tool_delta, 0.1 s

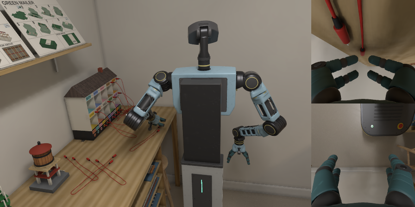R 478 1023 1438, 0 100 0, -96 0 27, 112, tips 19 -66 131, 19 66 131, -19 66 131, -19 -66 131. L -40 811 1666, 36 69 63, -87 0 50, 18, tips 19 17 109, 19 -17 109, -19 -17 109, -19 17 109. Base. Camera 1681, -3 36 93, 100 8 0

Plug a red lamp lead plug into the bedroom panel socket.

R500500500m500500500r500500500 L513499513500501501499i500500500m500501500r500499500 B500500500
